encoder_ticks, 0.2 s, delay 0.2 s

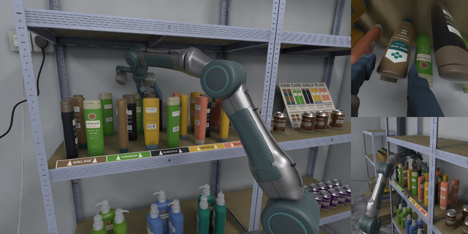R joints -35 25 58 -34 69 60, 674 285 1217, 66 -19 -73, 33 94 6, 74. Torso joints 43. Base. Camera -294 428 1333, 93 -30 -22, -30 -95 1
1653,2338,2709,1656,2835,2728,74,43,0,0,2048

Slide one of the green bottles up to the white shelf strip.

1589,2276,2782,1520,2832,2798,74,43,0,0,2048
